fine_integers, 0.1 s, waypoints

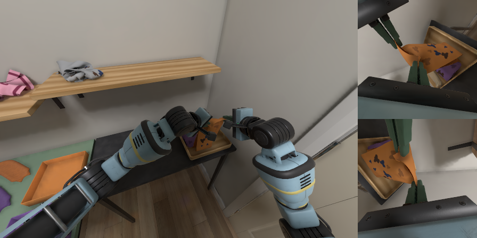R 571 -208 247, 84 21 -50, 49 10 87, 3. L 558 -121 229, 57 -57 -59, -21 59 -78, 3. Base. Head 0 42. Camera 180 0 596, 74 0 -67, 0 -100 0
57053,-20809,24673,14285,17966,10527,277,55814,-12140,22919,-6194,23799,-10743,272,0,0,0,9,7329

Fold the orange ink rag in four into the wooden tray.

58715,-19732,22404,14183,18072,10613,381,57274,-11155,20574,-6384,23720,-10642,378,-1,-3,-2,-7,7267
